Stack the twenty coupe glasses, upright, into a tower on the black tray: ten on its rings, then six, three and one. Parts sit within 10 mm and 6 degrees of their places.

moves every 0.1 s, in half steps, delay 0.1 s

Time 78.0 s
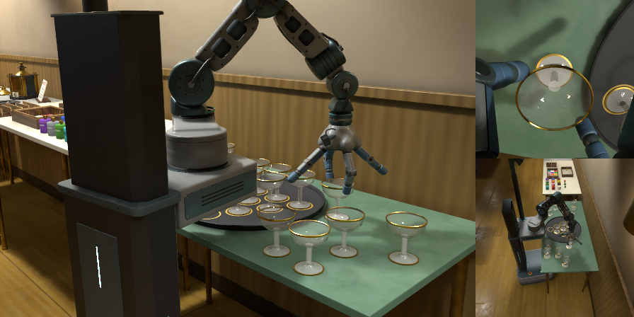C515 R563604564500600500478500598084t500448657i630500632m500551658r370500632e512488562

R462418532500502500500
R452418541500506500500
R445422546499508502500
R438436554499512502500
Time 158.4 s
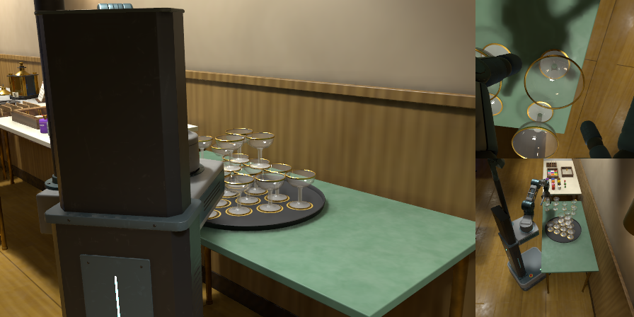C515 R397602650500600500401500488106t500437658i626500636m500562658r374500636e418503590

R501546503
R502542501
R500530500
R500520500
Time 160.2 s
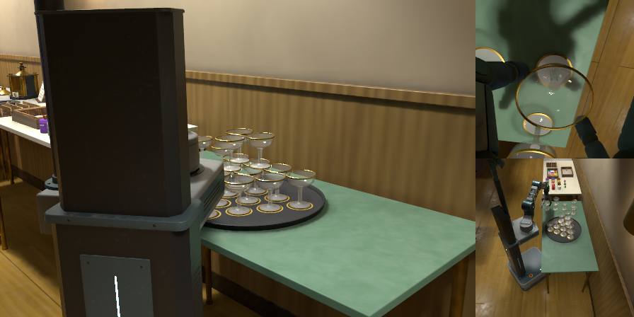C515 R397612651500600500401500488083t500448657i626500636m500550658r374500636e417508593

Rt500505501
hold
R501498498
R503490499
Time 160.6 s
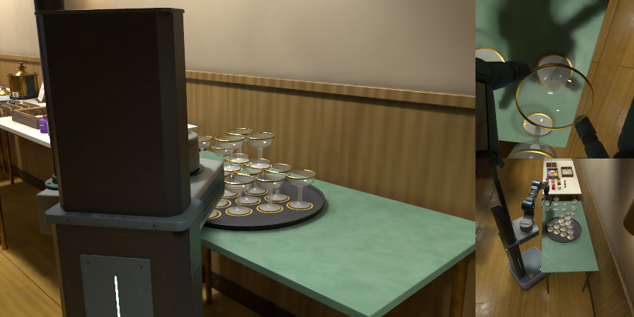C515 R397612651500600500401500488083t500448658i626500636m500550658r374500636e417508593

R505478498
R510458496
R521440492
R542430479e519448465
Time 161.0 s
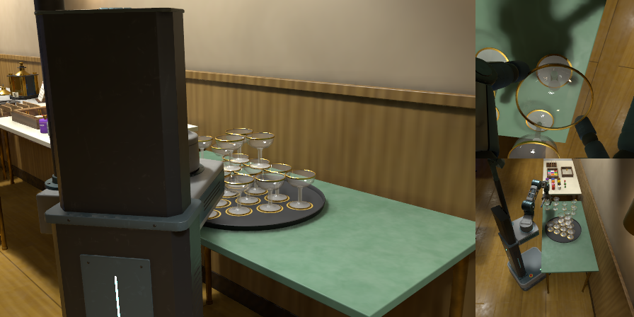C515 R399604650500600500401500488083t500448658i626500636m500550658r374500636e419502590

R564432468e530440456
R576436460
R585442460
R587444459
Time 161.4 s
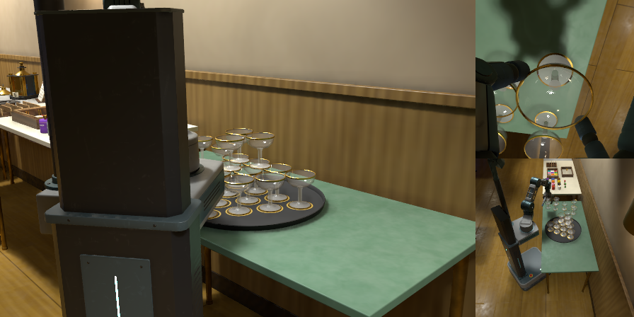C515 R414590642499600501401499488083t500448658i626500636m500550658r374500636e427489580

R585444458
R585444458
R585446460
R585446458
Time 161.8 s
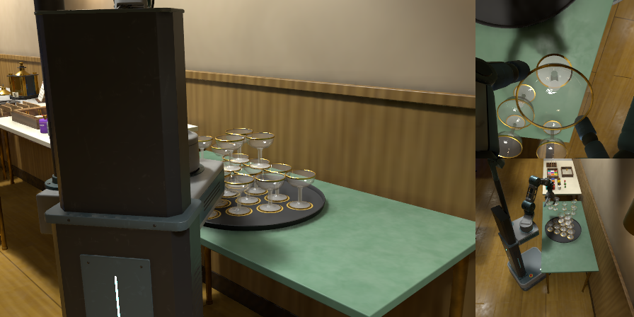C515 R432579634499600501401499488083t500448658i626500636m500550658r374500636e436480569

R585444458
R585444458
R586444461
R585446460
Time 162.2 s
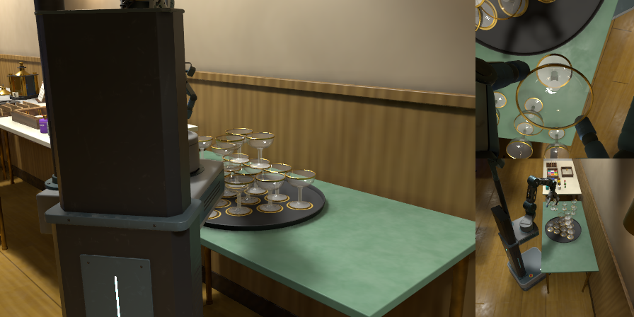C515 R450567625499600501401499488083t500448658i626500636m500550658r374500636e443474558

R585446458
R588450457e514492462
R591456456e513496469
R592470457
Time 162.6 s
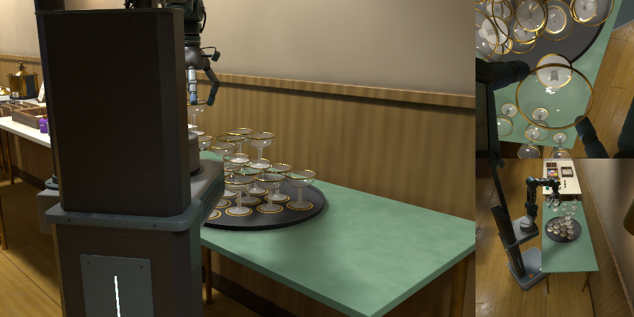C515 R468557616499600501401499488083t500448658i626500636m500550658r374500636e447472549

R598482455
R598492453
R596496454
R592502457
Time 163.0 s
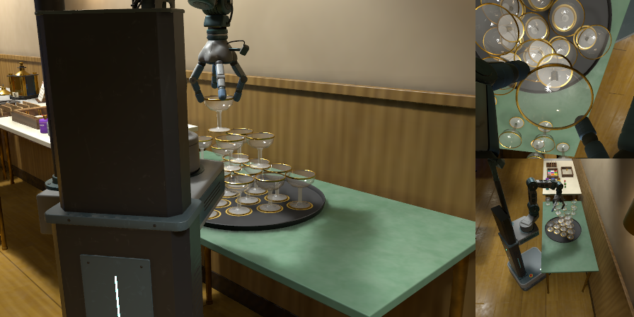C515 R489555606499600500401499488083t500448658i626500636m500550658r374500636e453472546

R587506459
R571510465
R555510473
R536510483
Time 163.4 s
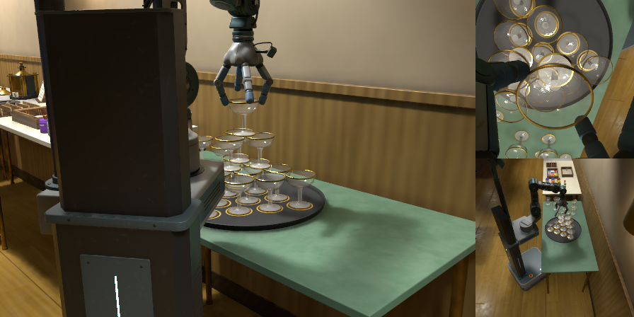C515 R504557598499600500401499488083t500448658i626500636m500550658r374500636e459472546

R522508490
R509502495
hold
hold
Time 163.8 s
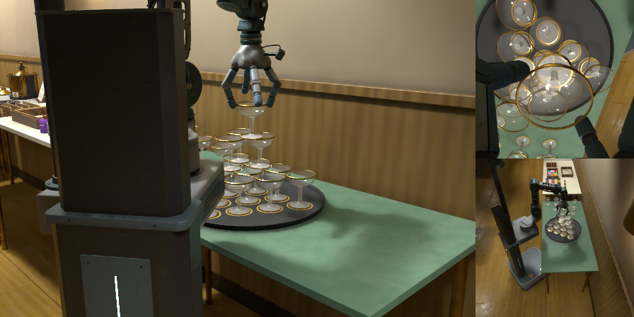C515 R507558597500600500401500488083t500448658i626500636m500550658r374500636e460472547

R500500500
R500502500
R500514500
R500528500
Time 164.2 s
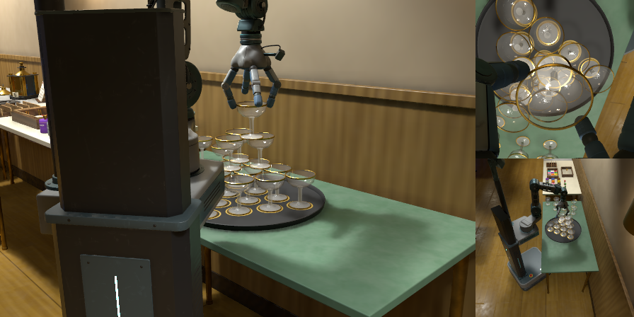C515 R507559597500600500401500488083t500448658i626500636m500550658r374500636e460472547

R500540500
R498550499
R500572500501500498500
R500590500
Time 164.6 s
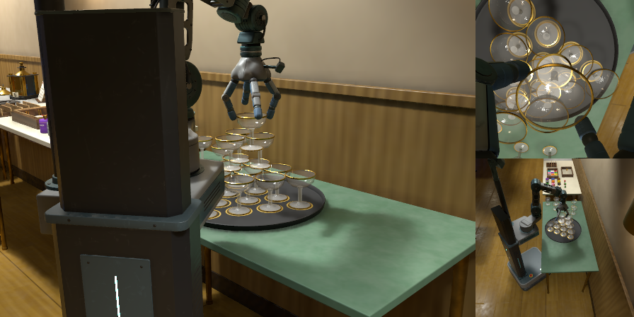C515 R507570597500600500401500488083t500448658i626500636m500550658r374500636e463472550

R500580500
R500558500
R501536498
R499522497
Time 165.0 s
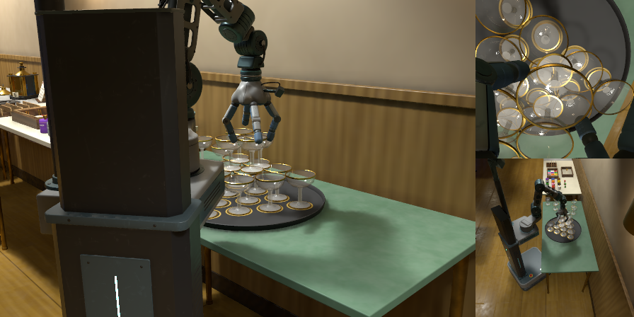C515 R507584597500600500401500488083t500448658i626500636m500550658r374500636e469474556

R500512500
R500506500
R500502500
R500500500
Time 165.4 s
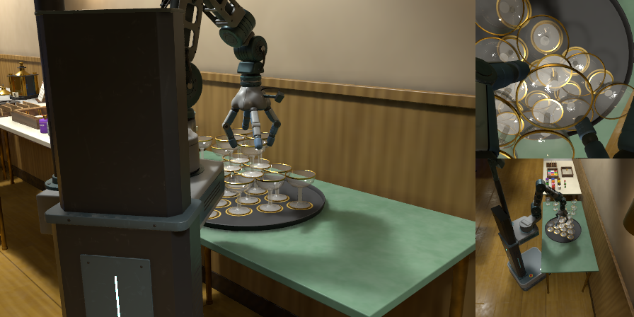C515 R507586597500600500401500488083t500448658i626500636m500550658r374500636e470474557

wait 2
Rt500487500m500508500
hold
Rt500486500
Rt500495499m500507500
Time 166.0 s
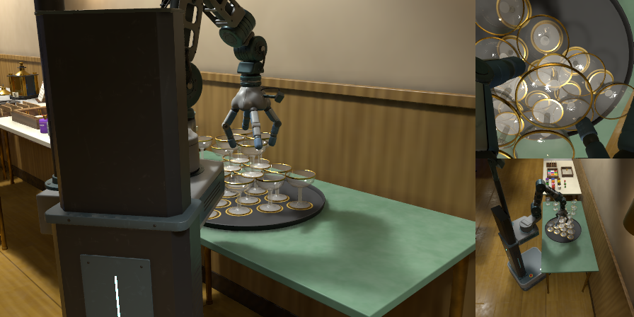C515 R507586597500600500401500488100t500437658i626500636m500556658r374500636e470474557

Rt500501499m500506499
Rt500504500
Rm500502500
Rt500502500
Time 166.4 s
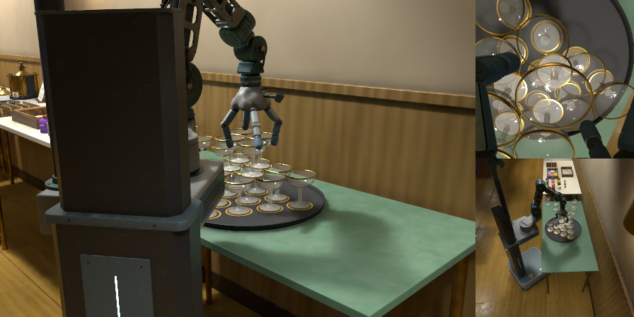C515 R507586597500600500401500488106t500438658i626500636m500562658r374500636e470474557

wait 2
R500490500
R500476500
R500458500e476496485
R500446500
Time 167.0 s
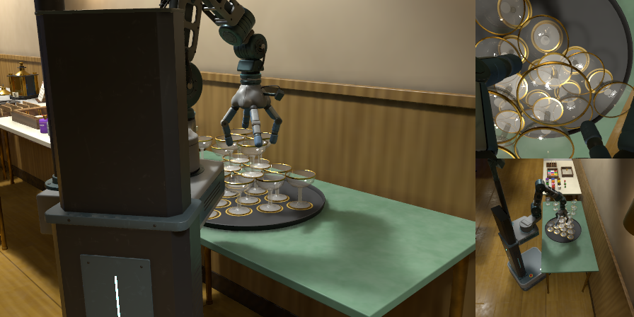C515 R507583597500600500401500488105t500438657i626500636m500562658r374500636e467473555

R498452499
R501466498
R502484501
hold
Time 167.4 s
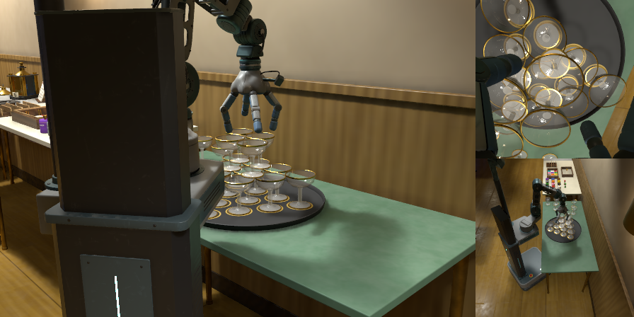C515 R507574597500600500401501488105t500438657i626500636m500562658r374500636e463473551

R500500500
hold
B499500501
B492500509
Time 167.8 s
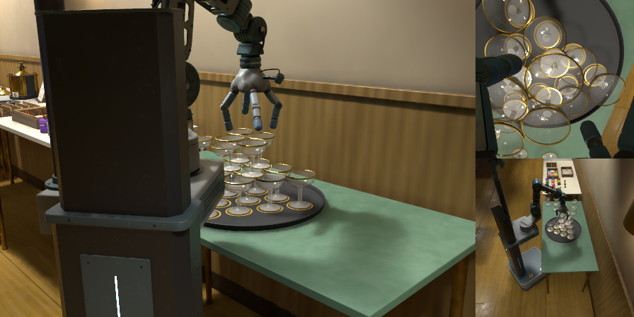C515 R507573597500600500401500488105t500438657i626500636m500562658r374500636e463473551

B479500524
R497498497 B465499543
B453497559
R496498498 B446496568
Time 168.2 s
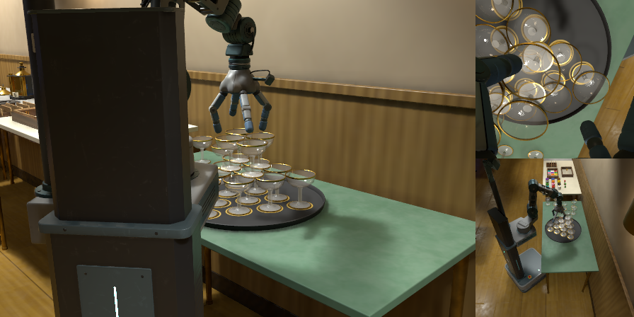C515 R493574588500600500403500477105t500438657i626500636m500562658r374500636e455473538

B443496569
B444496565
B450497558
B459497546
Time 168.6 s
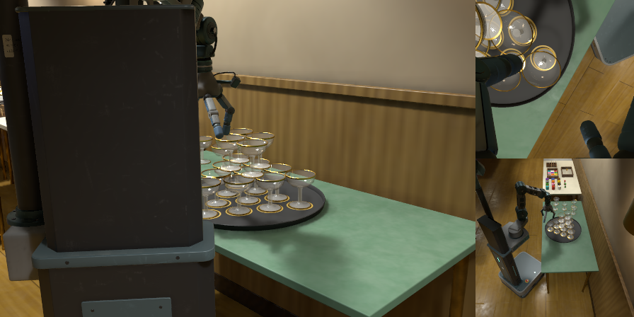C515 R470573569500600500409500458105t500438657i626500636m500562658r374500636e442473513

B472498531
B487499514
R503502503 B503499506
B517499515
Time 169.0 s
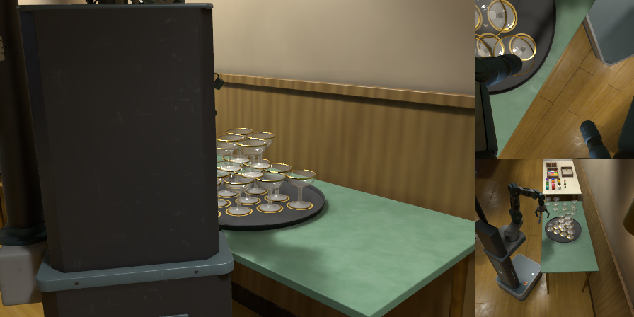C515 R464573563500600501412501453105t500438657i626500636m500562658r374500636e439473505

B530500534
R497502503 B541501552
B550502562
B557503568
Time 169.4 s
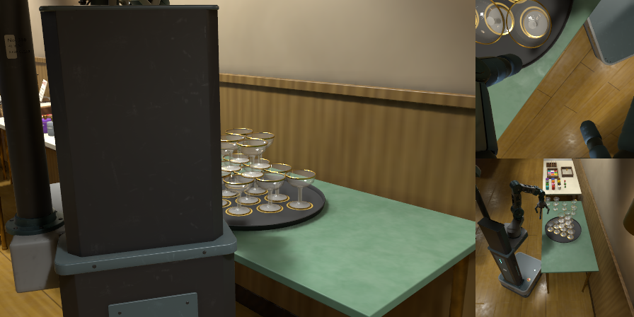C515 R445574579500600500419500442105t500438657i626500636m500562658r374500636e428473519

B561504572
B562504573
R498500499 B560504569
B555503563
